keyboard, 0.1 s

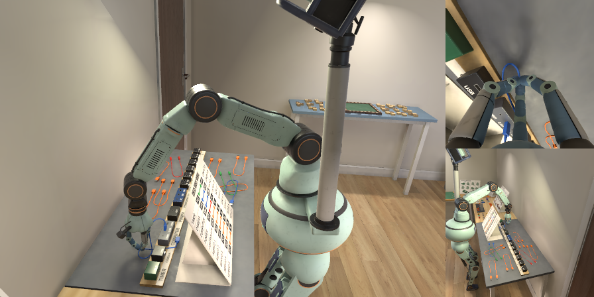R -259 810 934, 2 100 1, -57 0 82, 0, tips 0 -6 147, 7 4 147, -5 4 147. Base. Camera 843, 2 41 91, 100 -4 0

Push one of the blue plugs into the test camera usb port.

> a1 r11 w2 i2 e2 l3 z39 thumb 0 -5 -1 index 5 3 0 middle -4 2 0
